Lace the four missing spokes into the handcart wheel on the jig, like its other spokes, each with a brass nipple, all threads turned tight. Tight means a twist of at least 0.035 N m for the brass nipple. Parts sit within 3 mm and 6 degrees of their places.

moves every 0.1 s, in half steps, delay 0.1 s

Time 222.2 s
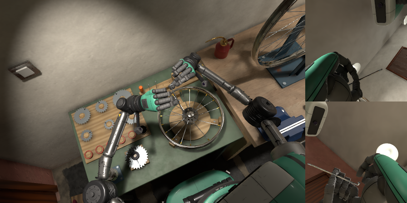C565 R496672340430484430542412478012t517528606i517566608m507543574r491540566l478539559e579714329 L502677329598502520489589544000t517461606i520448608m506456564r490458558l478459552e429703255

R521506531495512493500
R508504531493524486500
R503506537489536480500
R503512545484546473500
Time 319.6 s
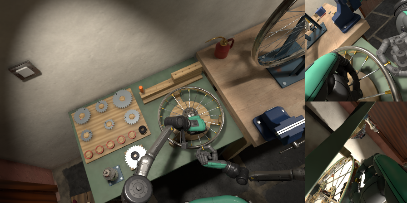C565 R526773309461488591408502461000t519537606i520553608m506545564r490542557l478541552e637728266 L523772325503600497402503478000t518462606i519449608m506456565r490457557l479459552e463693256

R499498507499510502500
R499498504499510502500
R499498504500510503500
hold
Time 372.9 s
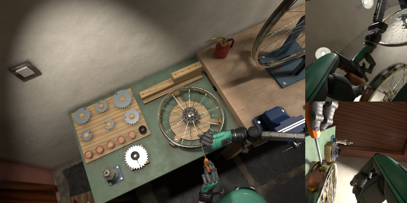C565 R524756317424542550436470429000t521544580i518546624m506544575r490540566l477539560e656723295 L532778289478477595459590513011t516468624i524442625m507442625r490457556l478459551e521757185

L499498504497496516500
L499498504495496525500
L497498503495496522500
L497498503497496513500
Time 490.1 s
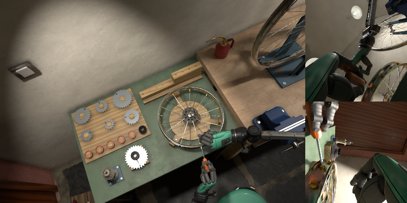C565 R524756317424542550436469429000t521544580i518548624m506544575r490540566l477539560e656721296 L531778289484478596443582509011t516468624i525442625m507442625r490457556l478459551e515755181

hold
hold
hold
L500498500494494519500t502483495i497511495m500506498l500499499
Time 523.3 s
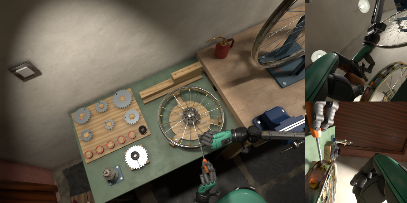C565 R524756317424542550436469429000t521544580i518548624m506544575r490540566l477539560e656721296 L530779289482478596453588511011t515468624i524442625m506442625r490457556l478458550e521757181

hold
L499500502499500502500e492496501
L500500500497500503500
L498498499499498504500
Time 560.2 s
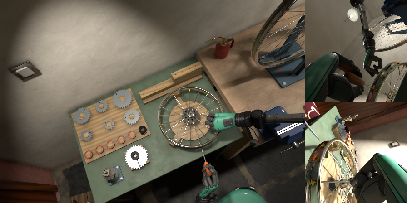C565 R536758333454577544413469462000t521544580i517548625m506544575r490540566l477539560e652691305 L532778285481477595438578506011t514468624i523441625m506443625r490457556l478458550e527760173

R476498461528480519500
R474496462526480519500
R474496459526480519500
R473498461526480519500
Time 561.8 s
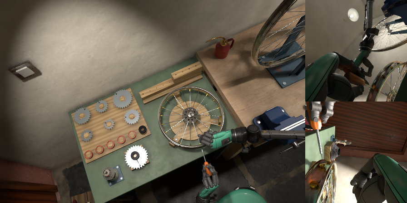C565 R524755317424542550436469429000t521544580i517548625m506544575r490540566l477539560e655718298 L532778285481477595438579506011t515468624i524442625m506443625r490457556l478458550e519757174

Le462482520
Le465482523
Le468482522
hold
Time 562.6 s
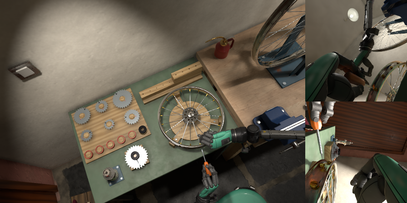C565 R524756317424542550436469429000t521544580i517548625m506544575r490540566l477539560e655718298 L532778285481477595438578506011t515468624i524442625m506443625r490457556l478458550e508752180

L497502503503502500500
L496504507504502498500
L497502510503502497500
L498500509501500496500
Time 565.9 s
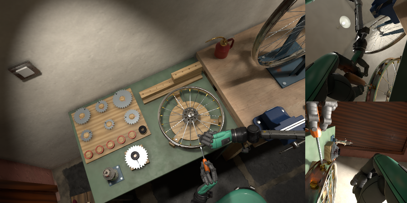C565 R524756317424542550436469429000t521544580i517548625m506544575r490540566l477539560e655718298 L530778289481476595427569502011t515468624i524442625m506443625r490457556l478458550e506750182

hold
hold
hold
L500500500496494517500
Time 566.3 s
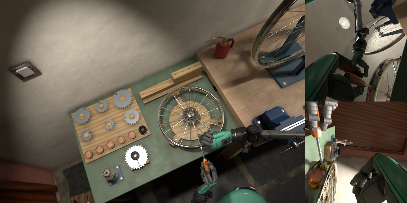C565 R524756317424542550436469429000t521544580i517548625m506544575r490540566l477539560e655718298 L531778289481476595427568503011t515468624i524442625m506443625r490457556l478458550e506750182

L503498500489488541500
L503498500484484565500
L503498500479480582500
L501496498477478588500e458464445
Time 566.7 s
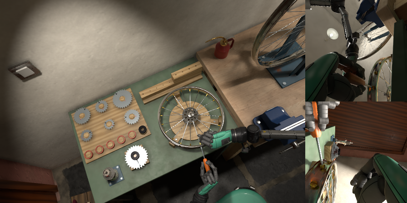C565 R524756317424542550436469429000t521544580i517548625m506544575r490540566l477539560e655718298 L531779289480477595411545492011t515468624i524442625m506443625r490457556l478458550e501747176

L501496498476480590500
L501498498476482593500
L501498498476482593500
L504498498477482591500
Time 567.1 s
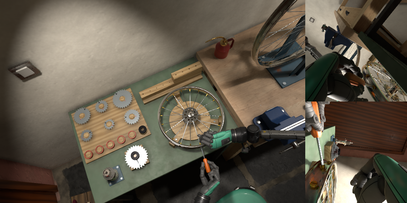C565 R524756317424542550436469429000t521544580i517548625m506544575r490540566l477539560e655718298 L531778289479480596406477475011t515468624i524442625m506443625r490457556l478458550e496742165

L504498498477482591500
L498500499476480593500
L496502499476478593500
L498500499476478593500
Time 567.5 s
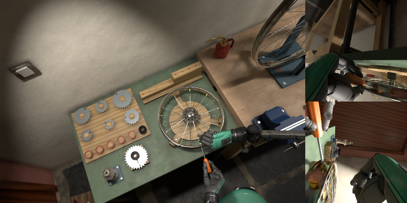C565 R524756317424542550436469429000t521544580i517548625m506544575r490540566l477539560e655718298 L532778289480481596440425473011t516468624i524442625m506443625r490457556l478458550e514752156

L500498500476478593500
L502500501477480591500
L504500501477480591500
L506500502477480591500e535514546
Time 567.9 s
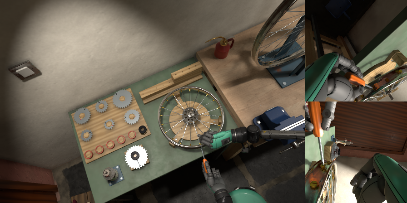C565 R524756317424542550436469429000t521544580i517548625m506544575r490540566l477539560e655718298 L530778288478484596507401485011t516468624i524442625m506443625r490457556l478458550e533759159

L506498502477480588500e501508557
L506498502483484572500e484504552
L504498501488488551500
L504502495
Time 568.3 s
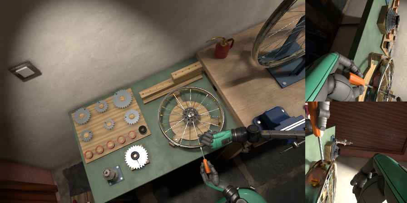C565 R524756317424542550436469429000t521544580i517548625m506544575r490540566l477539560e655718298 L531778288474485595571430508011t516468624i524442625m506443625r490457556l478458550e535761169

L506502490501500498500t502480492
L503504487503502490500
L501502490503504487500
L502500494505506478500
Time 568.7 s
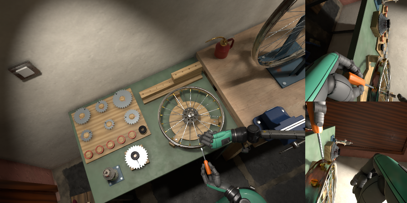C565 R524756317424542550436469429000t521544580i517548625m506544575r490540566l477539560e655718298 L532778287474484595576435510011t515468624i524442625m506443625r490457556l478458550e535761169

L501502496509508465500
L500502500515512439500
L500500500522518416500
L500498500526520406500
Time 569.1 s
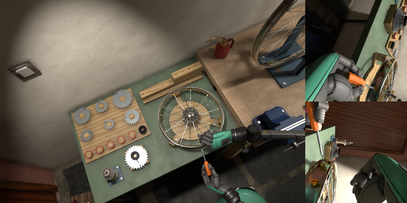C565 R524756317424542550436469429000t521544580i517548625m506544575r490540566l477539560e655718298 L532779286475485596554416501011t515468623i524442625m506443625r490457556l478458550e533760164

L498500499525520403500
L498500499524522402500
L500500500524522402500
L499500502525522403500
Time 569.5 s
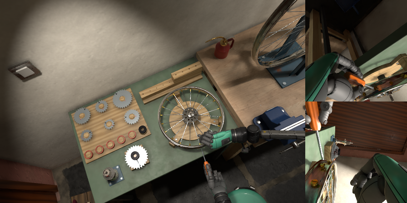C565 R524756317424542550436469429000t521544580i517548625m506544575r490540566l477539560e655719298 L532779286477484596484403480011t515468623i524442625m506443625r490457556l478458550e521756155

L499502502525522403500
L497500500527522402500
L494502500527520402500
L493502499525520403500
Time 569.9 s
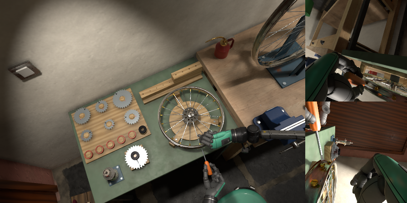C565 R524756317424542550436469429000t521544580i517548625m506544575r490540566l477539560e655718298 L533779286479481596421445472011t515468623i524442625m506443625r490457556l478458550e503747156

L496502499525522403500
L497502500525524403500
L499502502527524404500
L500500500527524404500
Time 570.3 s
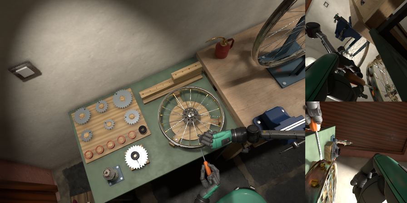C565 R524756317424542550436469429000t521544580i517548625m506544575r490540566l477539560e655718298 L531779286479479595403518483011t515468623i524442625m506443625r490457556l478458550e499746167

L500500500524524410500
L500498503517516438500
L500498503507508467500
L500498503503502487500
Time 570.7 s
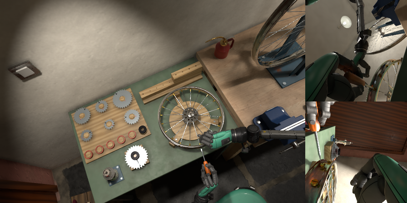C565 R524756317424542550436469429000t521544580i517548625m506544575r490540566l477539560e655718298 L531779286481476595431572504011t515468624i524442625m506443625r490457556l478458550e509753179

hold
hold
L501500498500498500500
hold
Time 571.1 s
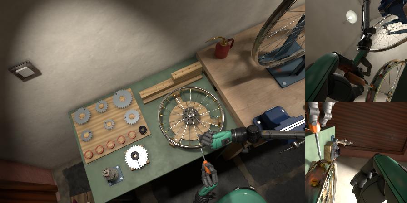C565 R524756317424542550436469429000t521544580i517548625m506544575r490540566l477539560e655718298 L531779286480476595436576506011t515468624i524442625m506443625r490457556l478458550e511753180

L500498500
hold
L495498503501504498500
L492496506504508498500
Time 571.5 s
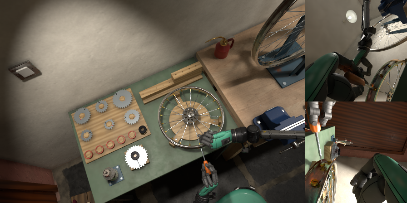C565 R524756317424542550436469429000t521544580i517548625m506544575r490540566l477539560e655718298 L531779286480476595436576506011t515468624i524442625m506443625r490457556l478458550e511753180

hold
hold
L500500500
hold
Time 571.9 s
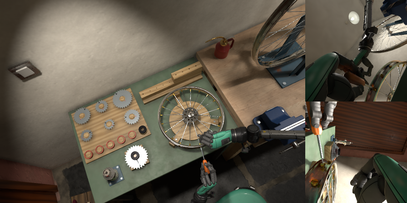C565 R524756317424542550436469429000t521544580i517548625m506544575r490540566l477539560e655718298 L530779287483474595436577509011t515468624i524442625m506443625r490457556l478458550e511753182

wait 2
L500500500500500497500
L497500500
Lt503480494
L499500502501500498500
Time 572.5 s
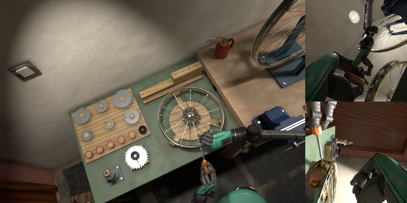C565 R524756317424542550436469429000t521544580i517548625m506544575r490540566l477539560e655718298 L530779287483474595437577509011t515468624i524442625m506443625r490457556l478458550e511753183

hold
hold
L502500501499500502500
L502500501499500504500
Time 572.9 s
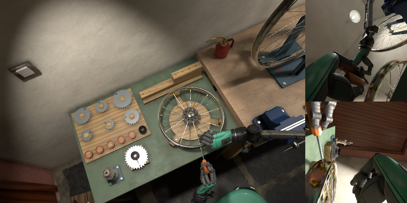C565 R524756317424542550436469429000t521544580i517548625m506544575r490540566l477539560e655718298 L530779288482474595438578510011t515468624i524442625m506443625r490457556l478458550e512753183

L499498502
L499498502
L500498503499500502500e493496505
L500498503499500504500
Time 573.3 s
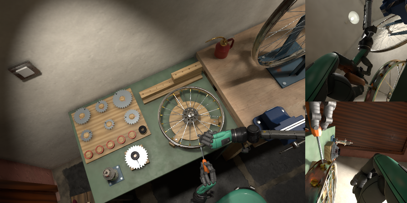C565 R524756317424542550436469429000t521544580i517548625m506544575r490540566l477539560e655718298 L530779288483474595436577509011t515468624i524442625m506443625r490457556l478458550e511753183

L499498502499498507500
L499500502498498509500
L499500502497496516500
L499498502497496521500
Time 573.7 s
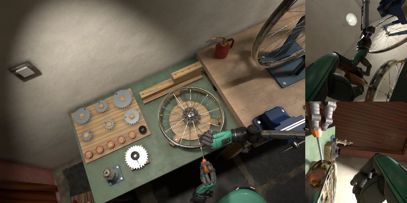C565 R524756317424542550436469429000t521544580i517548625m506544575r490540566l477539560e655718298 L530779288483474595433574508011t515468624i524442625m506443625r490457556l478458550e510752183

L499498502497498516500
hold
hold
hold
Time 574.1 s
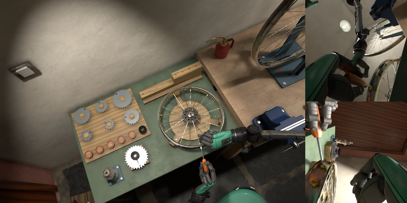C565 R524756317424542550436469429000t521544580i517548625m506544575r490540566l477539560e655718298 L530779288484474595425566505011t515468624i524442625m506443625r490457556l478458550e507751181

hold
L500498500502502489500
L501500498503504481500
L503500500504504480500
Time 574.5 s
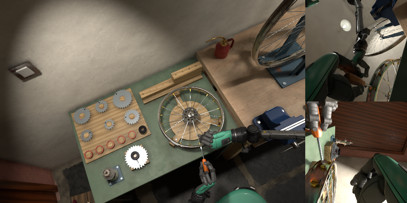C565 R524756317424542550436469429000t521544580i517548625m506544575r490540566l477539560e655718298 L530779288484474595426567506011t515468624i524442625m506443625r490457556l478458550e508751182

L501500498504502483500
hold
L501500498500500497500
L500498500t504479493
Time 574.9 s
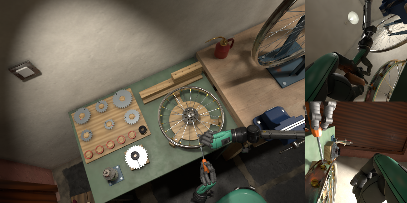C565 R524756317424542550436469429000t521544580i517548625m506544575r490540566l477539560e655718298 L530779288483474595436576509011t515468624i524442625m506443625r490457556l478458550e511753183

hold
hold
hold
L503500500500498497500
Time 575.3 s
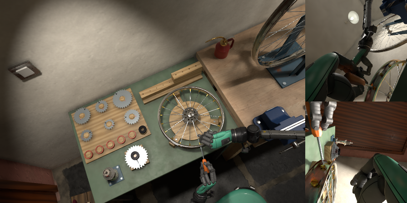C565 R524756317424542550436469429000t521544580i517548625m506544575r490540566l477539560e655718298 L530779288483474595436577509011t515468624i524442625m506443625r490457556l478458550e511753183

L506500500497494495500
hold
hold
hold
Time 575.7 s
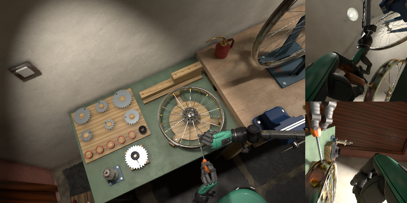C565 R524756317424542550436469429000t521544580i517548625m506544575r490540566l477539560e655718298 L530779288479476595438578506011t515468624i524442625m506443625r490457556l478458550e512753182

L500498500
L500496497500500497500
hold
L500500500
hold
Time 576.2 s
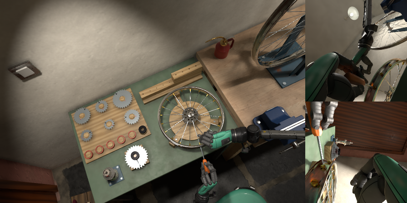C565 R524756317424542550436469429000t521544580i517548625m506544575r490540566l477539560e655718298 L530778288479477595439579506011t515468624i524442625m506443625r490457556l478458550e511753182

L499498502
L499498502
hold
L502500501499500502500
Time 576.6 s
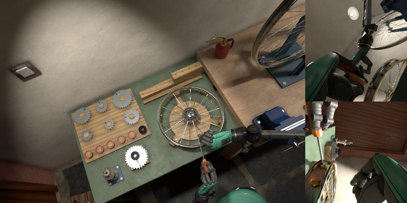C565 R524756317424542550436469429000t521544580i517548625m506544575r490540566l477539560e655718298 L530778288479477595439579506011t515468624i524442625m506443625r490457556l478458550e511753182

hold
L499500502500500503500
L499500502500500503500
L500498503498498506500
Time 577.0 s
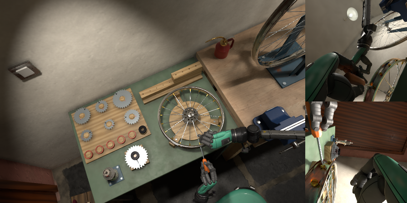C565 R524756317424542550436469429000t521544580i517548625m506544575r490540566l477539560e655718298 L530778289480476595438578506011t515468624i524442625m506443625r490457556l478458550e511753182

L500498500498498511500
L498500499497496519500
L499500502495496522500
L500498500495498515500
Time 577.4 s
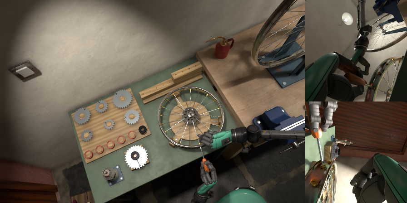C565 R524756317424542550436469429000t521544580i517548625m506544575r490540566l477539560e655718298 L530778289480476595430571503011t515468624i524442625m506443625r490457556l478458550e510752181

L500498500
hold
hold
hold
L500498500496494520500
